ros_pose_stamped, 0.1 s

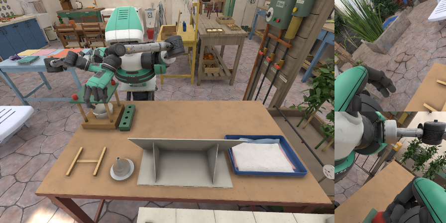R 305 -89 253, -14 29 -95, -15 94 31, 0, tips 21 44 80, 17 49 125, 6 44 75, -10 40 66, -22 38 59. L 649 -20 326, 18 -12 -98, -84 49 -22, 43, tips 15 -18 124, 24 -76 126, 6 -76 126, -10 -40 66, -22 -40 59. Base. Camera 1163 283 696, -77 -3 -63, -2 100 -3
right_pose: {position: {x: 0.3045, y: -0.0888, z: 0.2531}, orientation: {x: 0.084, y: -0.983, z: -0.154, w: 0.058}}
right_gripper: {position: 0.0000}
right_thumb: {thumb_x: 0.0214, thumb_y: 0.0440, thumb_z: 0.0803}
right_index: {index_x: 0.0172, index_y: 0.0492, index_z: 0.1250}
right_middle: {middle_x: 0.0058, middle_y: 0.0439, middle_z: 0.0747}
right_ring: {ring_x: -0.0101, ring_y: 0.0402, ring_z: 0.0660}
right_little: {little_x: -0.0224, little_y: 0.0384, little_z: 0.0595}
left_pose: {position: {x: 0.6491, y: -0.0198, z: 0.3264}, orientation: {x: -0.496, y: 0.862, z: -0.096, w: 0.050}}
left_gripper: {position: 0.0427}
left_thumb: {thumb_x: 0.0150, thumb_y: -0.0180, thumb_z: 0.1244}
left_index: {index_x: 0.0238, index_y: -0.0756, index_z: 0.1258}
left_middle: {middle_x: 0.0063, middle_y: -0.0757, middle_z: 0.1259}
left_ring: {ring_x: -0.0099, ring_y: -0.0403, ring_z: 0.0661}
left_little: {little_x: -0.0218, little_y: -0.0396, little_z: 0.0594}
base: {forward: 0.0000, left: 0.0000, turn_left: 0.000}

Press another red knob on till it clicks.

right_pose: {position: {x: 0.3042, y: -0.0889, z: 0.2462}, orientation: {x: 0.086, y: -0.984, z: -0.146, w: 0.059}}
right_thumb: {thumb_x: 0.0218, thumb_y: 0.0435, thumb_z: 0.0808}
right_index: {index_x: 0.0179, index_y: 0.0449, index_z: 0.1240}
right_middle: {middle_x: 0.0057, middle_y: 0.0436, middle_z: 0.0754}
right_ring: {ring_x: -0.0101, ring_y: 0.0401, ring_z: 0.0665}
right_little: {little_x: -0.0224, little_y: 0.0384, little_z: 0.0594}
left_pose: {position: {x: 0.6504, y: -0.0201, z: 0.3261}, orientation: {x: -0.496, y: 0.862, z: -0.096, w: 0.050}}
left_gripper: {position: 0.0423}
left_thumb: {thumb_x: 0.0152, thumb_y: -0.0188, thumb_z: 0.1244}
left_index: {index_x: 0.0237, index_y: -0.0757, index_z: 0.1258}
left_middle: {middle_x: 0.0063, middle_y: -0.0757, middle_z: 0.1258}
left_little: {little_x: -0.0216, little_y: -0.0396, little_z: 0.0595}
base: {forward: -0.0001, left: 0.0000, turn_left: 0.000}
